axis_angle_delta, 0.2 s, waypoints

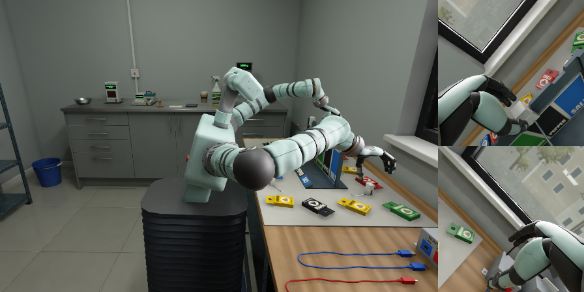R 551 -324 212, 35 4 -94, 94 2 35, 65, tips 13 0 105, 18 78 106, 3 78 105. L 585 98 234, 1 -1 -100, -100 4 -1, 36, tips 12 -15 105, 18 -63 105, 4 -63 105. Base. Camera 105 -1025 538, -2 94 -33, 100 2 0

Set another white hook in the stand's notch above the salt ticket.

right position: 2.4 3.9 -1.8; rotation: 0.52 0.68 0.51 4.9; gripper: 4.5; thumb: 0.0 1.2 0.0; index: 0.0 -1.1 0.0; middle: 0.0 -1.2 0.0
left position: -1.2 2.1 1.7; rotation: -0.11 -0.08 -0.99 3.0; gripper: 3.6; thumb: 0.0 0.0 0.0; index: 0.0 0.0 0.0; middle: 0.0 0.0 0.0
base: 0.0 0.0 0.0
